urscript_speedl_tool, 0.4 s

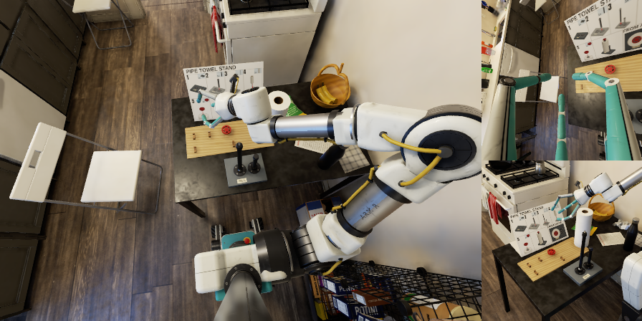R -131 633 463, -57 68 46, 61 72 -33, 52, tips 0 -32 199, 28 16 200, -28 16 200. Camera 1075, 0 93 37, 100 0 0

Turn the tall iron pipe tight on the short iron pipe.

speedl(in_tool([-0.003, 0.011, -0.075, -0.42, 0.07, 0.15]), a=5)
rq_move(179)
set_thumb([0.000, 0.000, 0.000])
set_index([0.000, 0.000, 0.000])
set_middle([0.000, 0.000, 0.000])
